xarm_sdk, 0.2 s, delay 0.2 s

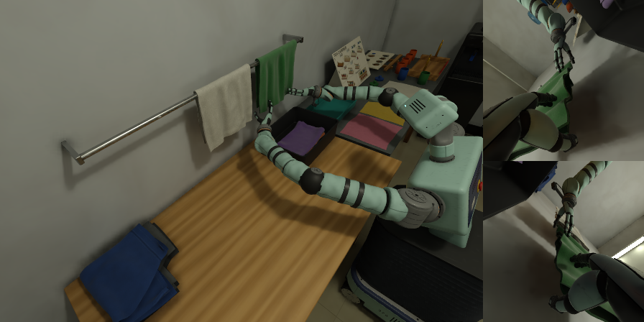R 851 -142 1025, 97 23 9, -25 90 36, 71, tips 13 28 105, 20 109 93, 3 114 98. L 853 138 1030, 97 -22 9, 24 90 -36, 71, tips 12 -29 105, 20 -110 93, 3 -114 98. Base. Camera 195 890 1644, 54 -50 -68, -73 -67 -9
right.set_servo_cartesian([851.3, -142.4, 1024.7, 76.1, 68.2, 90.7])
right.set_gripper_position(746)
right.move_thumb(12.5, 28.4, 104.7)
right.move_index(20.2, 109.3, 92.8)
right.move_middle(3.1, 114.1, 97.8)
left.set_servo_cartesian([853.1, 137.9, 1029.8, -75.8, 67.9, -89.6])
left.set_gripper_position(744)
left.move_thumb(12.4, -28.8, 104.8)
left.move_index(20.2, -109.6, 92.6)
left.move_middle(3.1, -114.3, 97.6)
base.move(0.0, 0.0, 0.0)

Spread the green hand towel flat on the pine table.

right.set_servo_cartesian([850.3, -135.8, 1026.0, 76.1, 68.2, 90.7])
right.set_gripper_position(745)
right.move_thumb(12.6, 28.4, 104.4)
right.move_index(20.2, 108.7, 93.3)
right.move_middle(3.2, 114.3, 97.6)
left.set_servo_cartesian([851.6, 131.9, 1030.2, -75.8, 67.9, -89.6])
left.set_gripper_position(737)
left.move_thumb(12.4, -28.9, 104.8)
left.move_index(20.3, -109.7, 92.8)
left.move_middle(3.2, -113.7, 97.7)
